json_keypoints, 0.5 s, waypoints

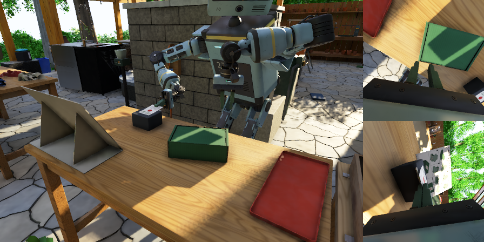R 534 -173 83, 97 21 -13, 13 2 99, 0. L 511 274 200, -1 0 -100, 60 -80 -1, 24. Base. Camera 1203 758 511, -62 -67 -42, -73 68 -1
{"right": {"points": [417.6, -198.0, 99.3, 532.5, -173.1, 73.2, 535.2, -172.6, 93.2]}, "left": {"points": [512.4, 273.1, 320.0, 524.1, 256.1, 199.8, 498.1, 291.1, 200.3]}, "base": [0.0, 0.0, 0.000]}

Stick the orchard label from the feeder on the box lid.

{"right": {"points": [405.3, -200.2, 138.4, 520.2, -175.3, 112.1, 522.9, -174.8, 132.2]}, "left": {"points": [511.4, 272.9, 320.5, 523.2, 256.0, 200.3, 497.1, 290.9, 200.7]}, "base": [-0.1, 0.0, 0.000]}
